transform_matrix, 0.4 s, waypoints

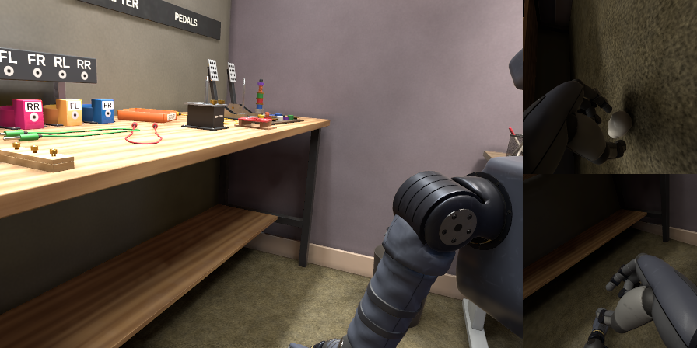R 422 54 514, 0 82 -58, 100 0 0, 17, tips 15 25 125, 15 69 125, 6 44 74, -10 40 66, -21 39 60. L 496 289 35, 10 58 -81, -99 17 0, 31, tips 15 -15 124, 15 -78 126, 7 -44 74, -10 -41 66, -22 -39 59. Base. Camera -427 631 882, 95 -22 -22, -21 -97 7
right matrix: -0.007 1.000 -0.001 0.422 0.577 0.005 0.817 0.054 0.817 0.005 -0.577 0.514; gripper: 0.017; thumb: 0.015 0.025 0.125; index: 0.015 0.069 0.125; middle: 0.006 0.044 0.074; ring: -0.010 0.040 0.066; little: -0.021 0.039 0.060
left matrix: -0.138 -0.986 0.098 0.496 -0.797 0.169 0.580 0.289 -0.588 0.002 -0.809 0.035; gripper: 0.031; thumb: 0.015 -0.015 0.124; index: 0.015 -0.078 0.126; middle: 0.007 -0.044 0.074; ring: -0.010 -0.041 0.066; little: -0.022 -0.039 0.059
base: 0.000 0.000 0.000

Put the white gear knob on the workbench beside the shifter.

right matrix: -0.007 1.000 -0.002 0.422 0.576 0.005 0.817 0.054 0.817 0.005 -0.576 0.513; thumb: 0.015 0.024 0.125; index: 0.015 0.069 0.126; little: -0.022 0.039 0.060
left matrix: -0.138 -0.985 0.099 0.497 -0.797 0.170 0.579 0.294 -0.587 0.001 -0.809 0.026; little: -0.021 -0.039 0.059
